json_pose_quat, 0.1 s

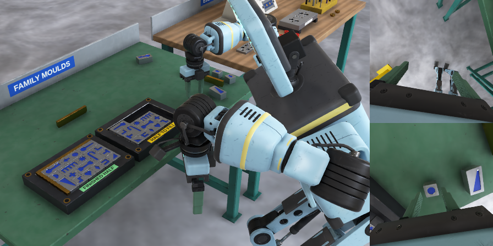R 333 -480 55, 0 0 -100, -91 -42 0, 48. L 443 316 275, 0 0 -100, 0 -100 0, 110. Base. Camera 552 1070 997, -9 -81 -57, -99 12 0
{"right": {"position": [0.333, -0.480, 0.055], "rotation": [0.001, -0.841, 0.541, 0.002], "gripper": 0.048}, "left": {"position": [0.443, 0.316, 0.275], "rotation": [0.000, -1.000, -0.001, -0.001], "gripper": 0.110}, "base": [0.000, 0.000, 0.000]}

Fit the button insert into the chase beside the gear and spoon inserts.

{"right": {"position": [0.333, -0.480, 0.040], "rotation": [-0.001, -0.841, 0.541, -0.001]}}
